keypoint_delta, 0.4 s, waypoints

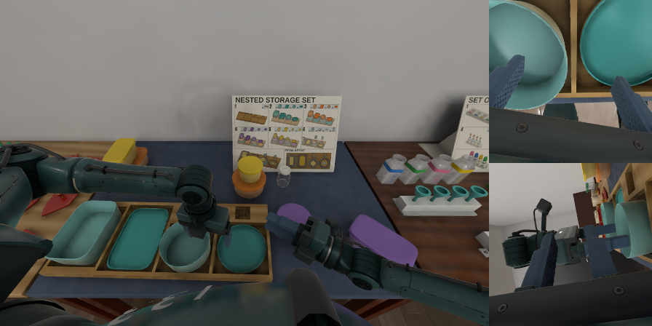R 64 431 253, -87 -2 49, -2 100 1, 31. L -94 501 251, 1 100 -1, 97 -1 -26, 95. Base. Head 15 43. Camera 594, 0 68 73, 100 0 0

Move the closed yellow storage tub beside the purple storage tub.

R500499501499501500500501501 L500500499500501502500499503 B497480482
